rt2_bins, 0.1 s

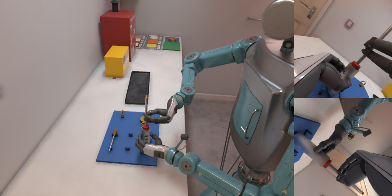R 529 34 191, 98 21 -3, -21 98 1, 9, tips 13 32 124, 19 56 126, 3 56 125. L 536 38 93, 38 -92 -12, -93 -38 -1, 29, tips 15 -23 124, 21 -67 125, 5 -68 125. Base. Camera 501 717 728, 4 -84 -54, -100 -5 1

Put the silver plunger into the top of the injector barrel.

0 126 128 130 129 129 127 217 128 126 128 128 131 128 128 131 128 128 128 128 128 128 128 216 128 128 128 128 128 128 128 128 128 128 128 128
